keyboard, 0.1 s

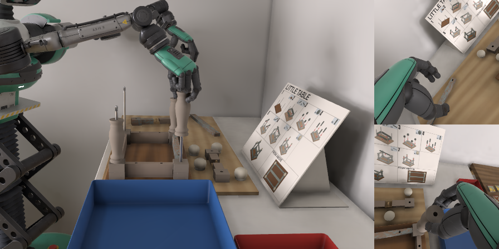R 0 190 951, 6 97 24, 91 5 -42, 26, tips 16 23 126, 20 65 125, 4 63 125, -10 40 66, -21 39 60. L -14 151 1420, 0 100 1, -97 0 25, 54, tips 15 -12 125, 23 -81 126, 6 -81 126, -10 -40 66, -22 -39 60. Base. Camera 459, 1 27 96, 100 -4 0

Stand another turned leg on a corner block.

R> d1 f18 x15 L> x1
